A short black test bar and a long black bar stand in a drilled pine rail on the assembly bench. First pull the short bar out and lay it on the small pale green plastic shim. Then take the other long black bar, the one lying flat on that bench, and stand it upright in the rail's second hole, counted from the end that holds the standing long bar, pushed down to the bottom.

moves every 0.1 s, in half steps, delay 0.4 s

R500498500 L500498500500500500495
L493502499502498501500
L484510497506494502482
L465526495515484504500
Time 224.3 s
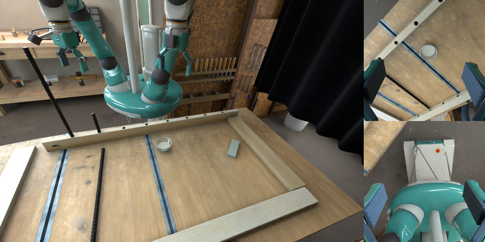C538 R400564407500600500410500543096e382521475 L498556394500600500590500457096e503515463

L444546493526474506480
L425560490534464509500
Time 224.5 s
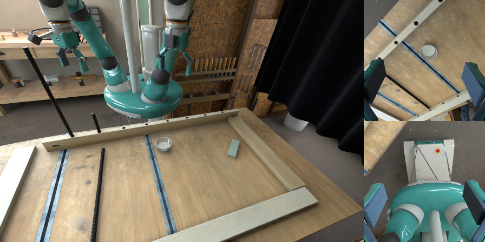C538 R400564407500600500410500543096e382521475 L498556394500600500590500457094e503515463

R500498500 L414568489540458512481
L411570486542456511500
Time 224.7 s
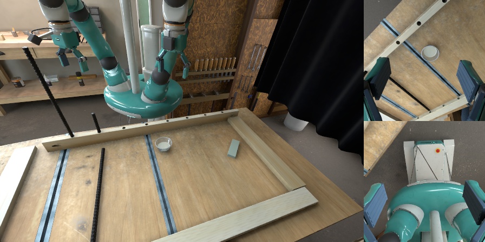C538 R400564407500600500410500543096e382521475 L494559393498600505593504463078e502515460

L413568480544454513482
L418562471543452514500
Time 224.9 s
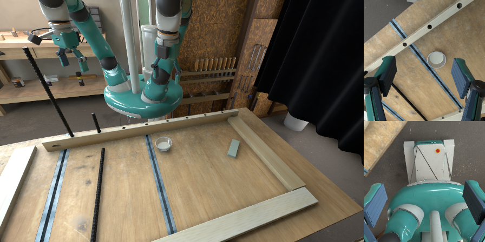C538 R400564407500600500410500543096e382521475 L486565392494598517596510476066e500516453

L421556461543452514488
L424552454543454514500
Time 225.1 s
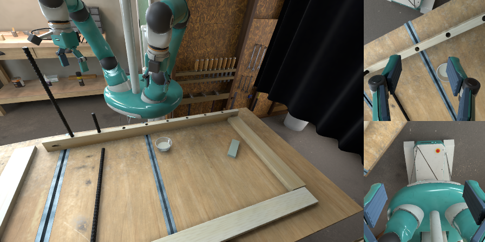C538 R400564407500600500410500543096e382521475 L476573391486594531598517494054e497519443

L428548446543454514500
L431540439543452514500
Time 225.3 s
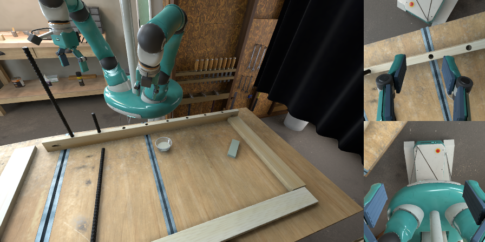C538 R400564407500600500410500543096e382521475 L469579389478589540598520509044e496521438

L436534432543452514500
L441528436541454513500
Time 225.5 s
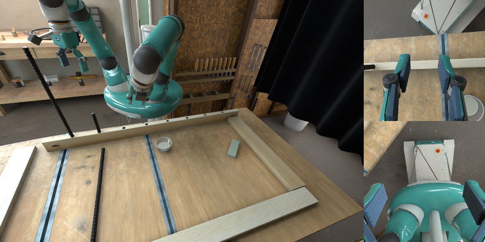C538 R400564407500600500410500543096e382521475 L459586383463578551592521534036e493530423

L444524442540456512500
L456514459531464510500
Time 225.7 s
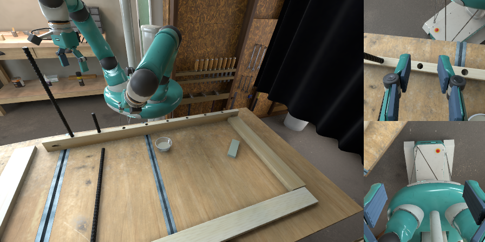C538 R400564407500600500410500543096e382521475 L453590378454570555586519548036e491534418

L470508480518476507500
L484502495507488504500
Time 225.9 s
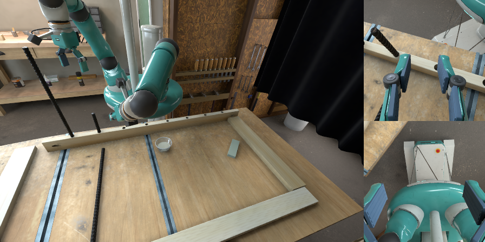C538 R400564407500600500410500543096e382521475 L446594371442559556575513565036e490543410

L494498501
hold
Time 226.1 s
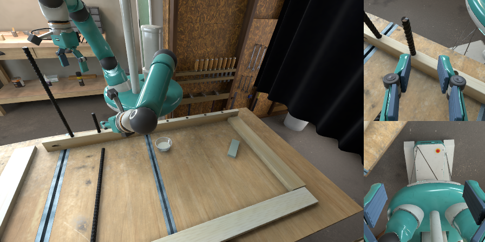C538 R400564407500600500410500543096e382521475 L440597365431548555564505576036e488551404

hold
hold
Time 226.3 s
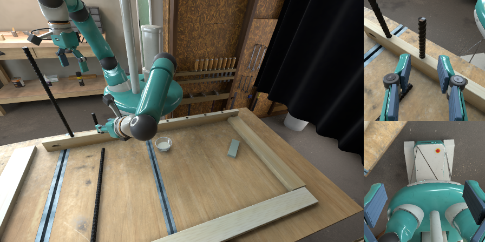C538 R400564407500600500410500543096e382521475 L437597364427544552559502581036e488553403

hold
hold
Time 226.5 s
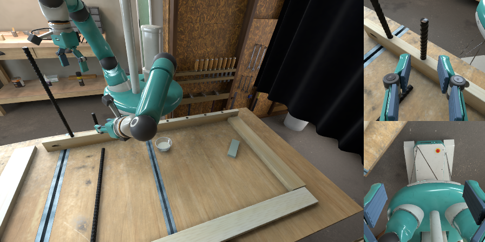C538 R400564407500600500410500543096e382521475 L437597364426543552558502581036e488553403

L502494501
hold
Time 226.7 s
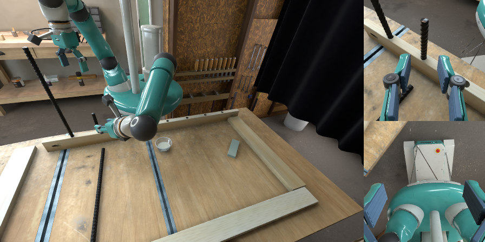C538 R400564407500600500410500543096e382521475 L437597364426544552558502581036e488553403

hold
hold
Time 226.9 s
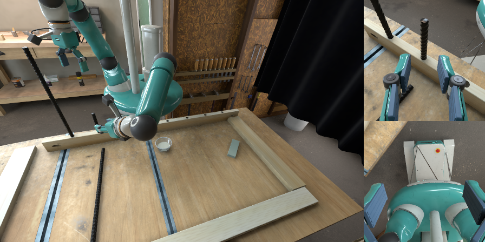C538 R400564407500600500410500543096e382521475 L437597364426544552558502581036e488553403

L487502510
L474508520502500501493
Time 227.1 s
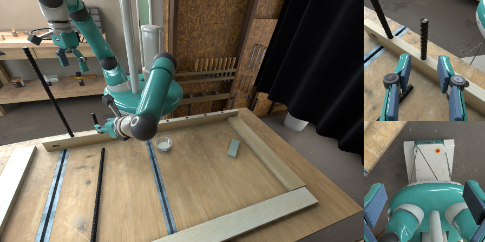C538 R400564407500600500410500543096e382521475 L437597364426544552558502581036e488553403

L462512528503500500500
L460514530503500500486
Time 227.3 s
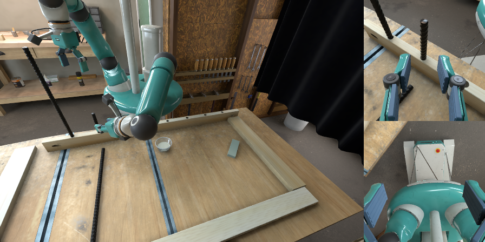C538 R400564407500600500410500543096e382521475 L437597364426544552558502581036e488553403

L468510523
L481504513
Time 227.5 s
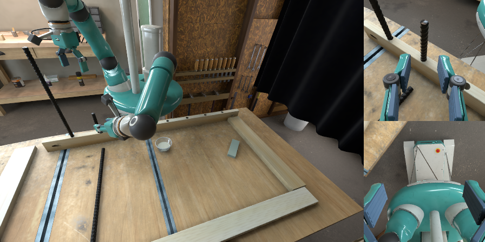C538 R400564407500600500410500543096e382521475 L435598365426543552558502581036e488552403

L492502506
hold
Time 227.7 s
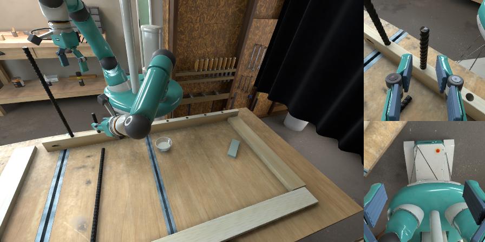C538 R400564407500600500410500543096e382521475 L431599368426543552558501581027e487551404

hold
L502496501500500500478
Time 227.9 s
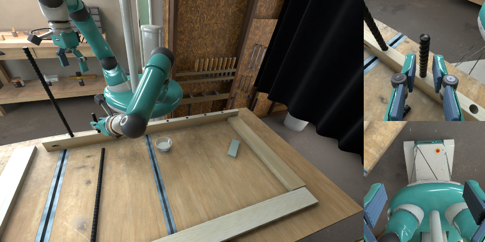C538 R400564407500600500410500543096e382521475 L428601370426542552558501581022e486549405

hold
hold
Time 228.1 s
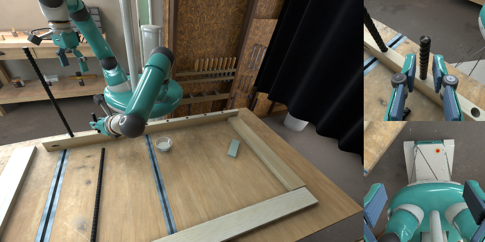C538 R400564407500600500410500543096e382521475 L427601370426542552558501581022e486549405

hold
hold
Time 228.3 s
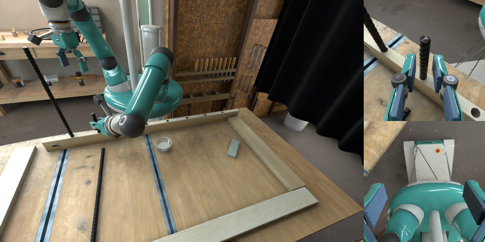C538 R400564407500600500410500543096e382521475 L427601370426542552558501581022e486549405

hold
hold
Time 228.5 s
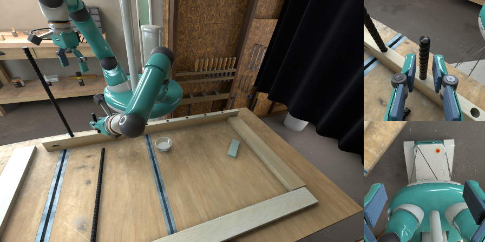C538 R400564407500600500410500543096e382521475 L427601370426542552558501581016e486549405

hold
L502484501
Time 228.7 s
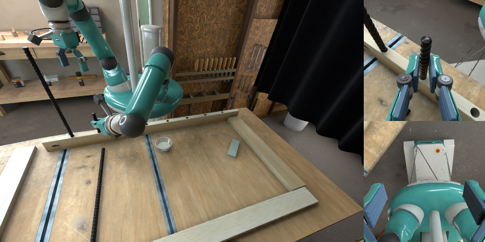C538 R400564407500600500410500543096e382521475 L427601370426542552558501581012e486549405

L502466501
L504442501
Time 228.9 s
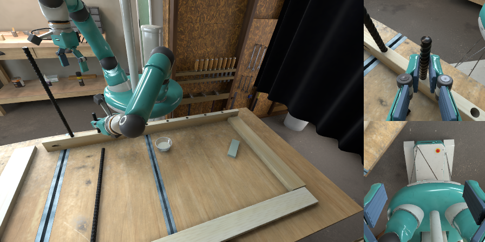C538 R400564407500600500410500543096e382521475 L427601370426542552558501581012e486549405

L516432503496502499500
L556446504481512495500
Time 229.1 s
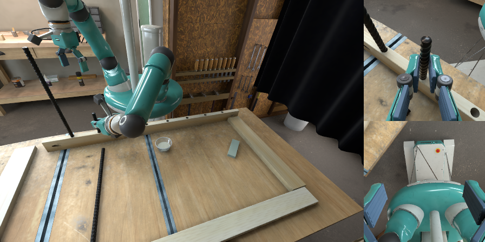C538 R400564407500600500410500543096e382521475 L427600370426542552558500581011e486548405

L597472507464524491500
L621494506453530488500
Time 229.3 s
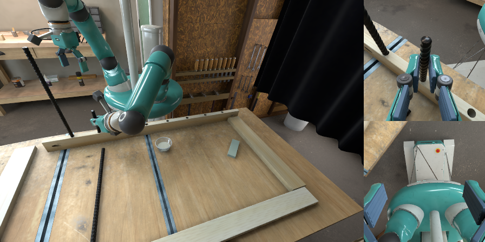C538 R400564407500600500410500543096e382521475 L427597370426543552558500581012e486547406

L630508506450534485500
L633514505450534485500
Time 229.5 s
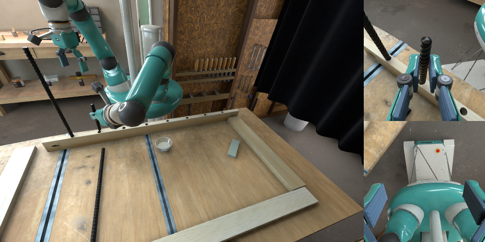C538 R400564407500600500410500543096e382521475 L430590371428545552559503580012e486545408

L633516505452534486500
L633516505453532485500
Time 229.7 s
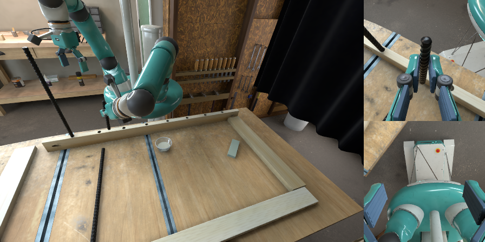C538 R400564407500600500410500543096e382521475 L442588371434556551567512573011e489542411

L631516504453532485500
L631516504455532486500
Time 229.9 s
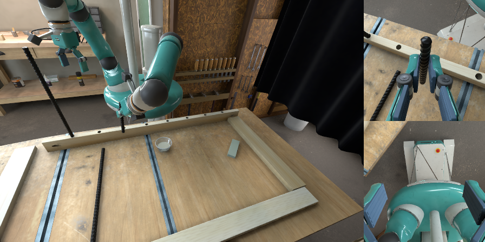C538 R400564407500600500410500543096e382521475 L459590372446571545578523558011e495537416

L633518505455530486500
L634518504455530486500
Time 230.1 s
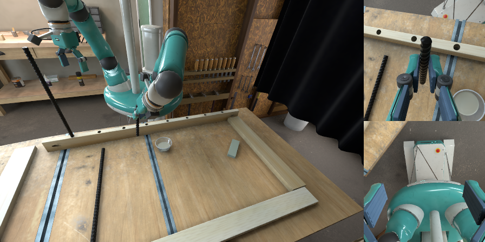C538 R400564407500600500410500543096e382521475 L470591372452578540584527548011e497535419

L631516504455530486500
L630516503455530486500
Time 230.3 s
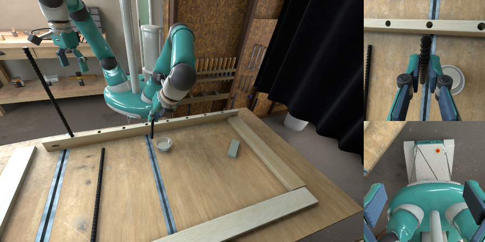C538 R400564407500600500410500543096e382521475 L484593372460587531590529533011e501532424

L631518504455530486500
L631518504456530487500
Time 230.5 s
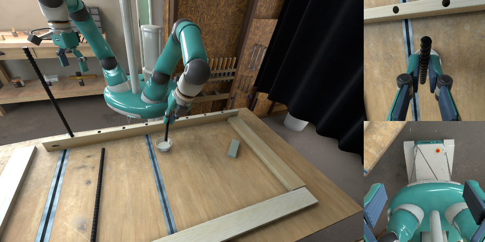C538 R400564407500600500410500543096e382521475 L498595373467592519594530518011e505529430

L630520503457528486500
L630524503457526486500
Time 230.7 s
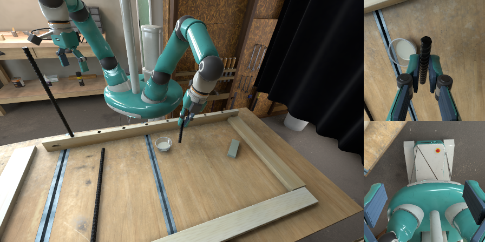C538 R400564407500600500410500543096e382521475 L512597373473596507596527503011e508527435

L627528503459526487500
L618536504465522489500
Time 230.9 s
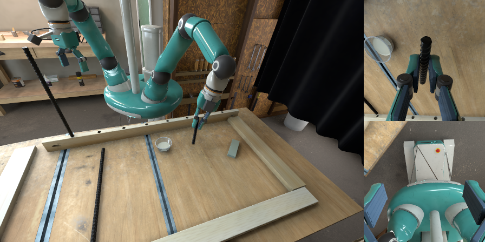C538 R400564407500600500410500543096e382521475 L526599373477597493597522488011e510525440

L603544504474516491500
L566544502
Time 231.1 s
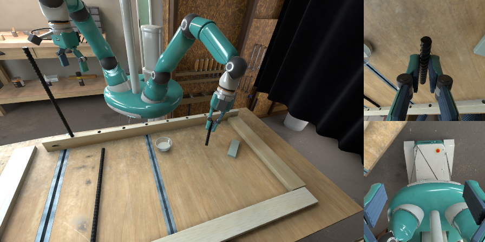C538 R400564407500600500410500543096e382521475 L540602373480596481596514475011e513525443

L533536501
L510518500498500499500
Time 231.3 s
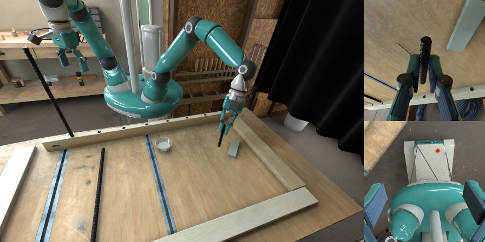C538 R400564407500600500410500543096e382521475 L553605374482593469593506465011e517527444

hold
hold
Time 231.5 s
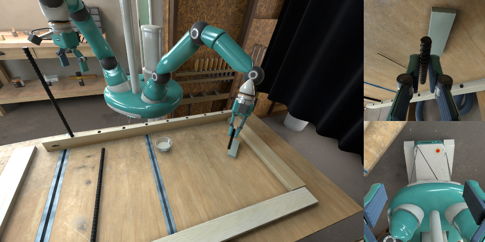C538 R400564407500600500410500543096e382521475 L563610374482591462592501460011e523531443

hold
L500508500500498500500
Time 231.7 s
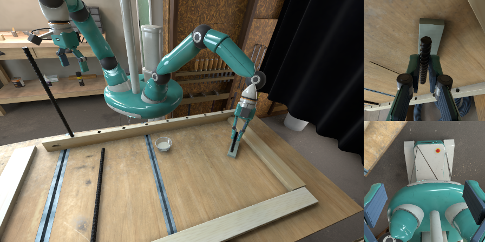C538 R400564407500600500410500543096e382521475 L565613374483591462592501460011e525534442

L500516500500496500500
L500522500
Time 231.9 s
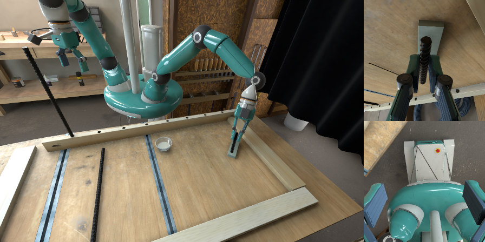C538 R400564407500600500410500543096e382521475 L565614374483591461591500460011e525534442

L500520500500498500500
L500514500
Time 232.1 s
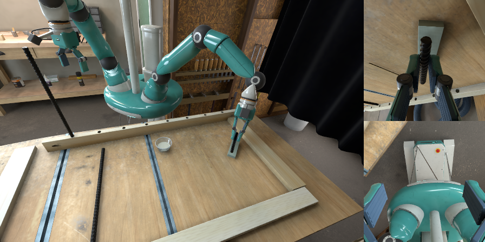C538 R400564407500600500410500543096e382521475 L565614374483591461592500460011e525534442

L500508500500498500516
hold
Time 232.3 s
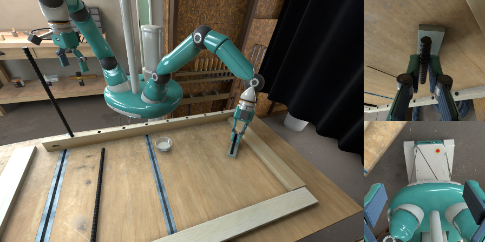C538 R400564407500600500410500543096e382521475 L565616374483591461592500461011e526535441

hold
hold
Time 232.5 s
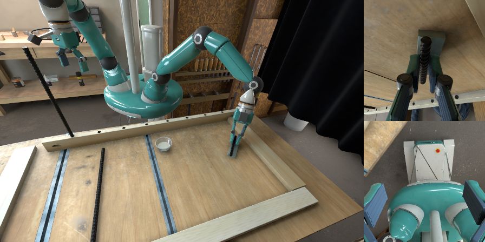C538 R400564407500600500410500543096e382521475 L565619374483591461592500462011e526535441

hold
hold
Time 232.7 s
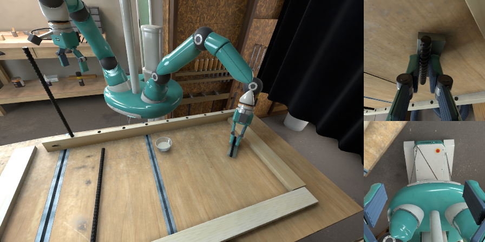C538 R400564407500600500410500543096e382521475 L565620374484591461593500462015e527536440

hold
hold
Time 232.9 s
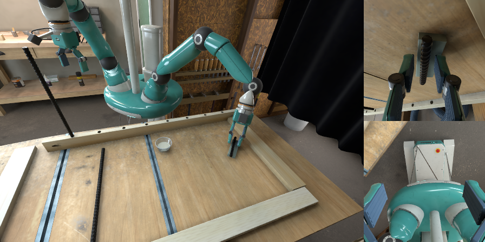C538 R400564407500600500410500543096e382521475 L565620374484591461593500462028e527536440

L500482503
L496466502500500500503
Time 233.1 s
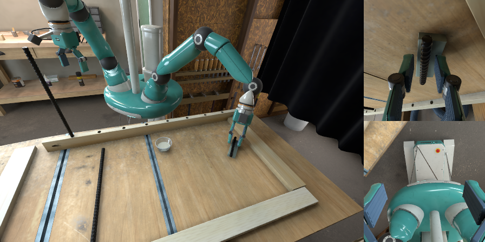C538 R400564407500600500410500543096e382521475 L565620374484591461593500462028e527536440

L468458489498498499500
L433462471498494499500
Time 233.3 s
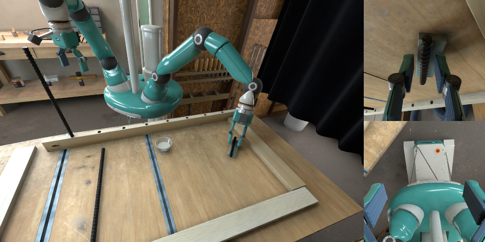C538 R400564407500600500410500543096e382521475 L565620374484591461593500462028e527536440

L405472455500488500500
L391484447499486502500
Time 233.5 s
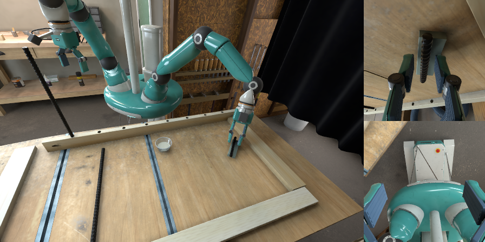C538 R400564407500600500410500543096e382521475 L565618374484591461593500462028e526535441

L388492444499484502500
L387494446499484502500
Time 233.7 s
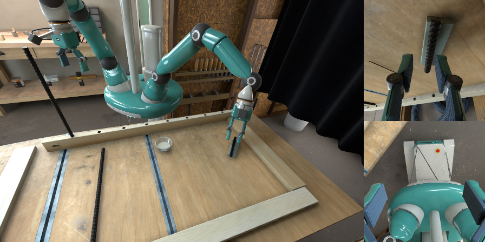C538 R400564407500600500410500543096e382521475 L560613372485591460593500463031e524533442

L385494447497484500503
L384496449497484500500
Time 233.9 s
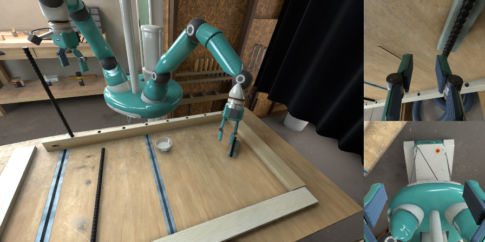C538 R400564407500600500410500543096e382521475 L549611367487591460595500468031e519529443

L386496450499484502500
L384498452499482502500
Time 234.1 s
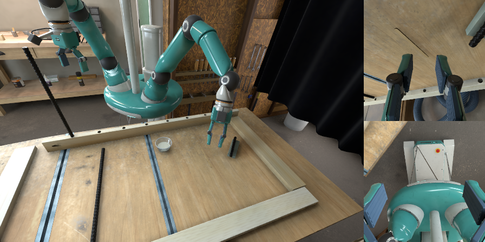C538 R400564407500600500410500543096e382521475 L534611359490590458597500475031e513526442

L384498452499482502500
L382496452499482502500
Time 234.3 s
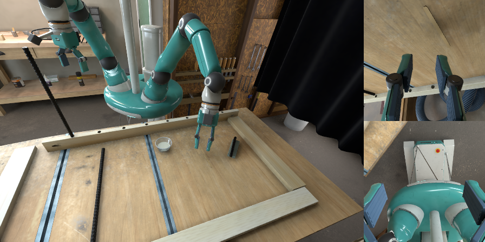C538 R400564407500600500410500543096e382521475 L521610354492590457598499481034e509525440

L383496453499482502500
L383498456497480500503
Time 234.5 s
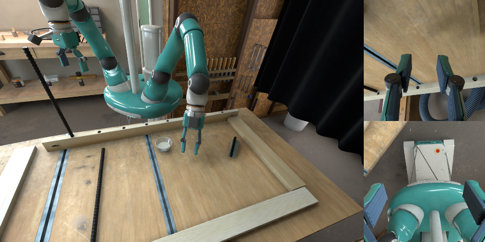C538 R400564407500600500410500543096e382521475 L512610350494590457599499485034e508524439

L382496458496480502500
L382496458496480502500
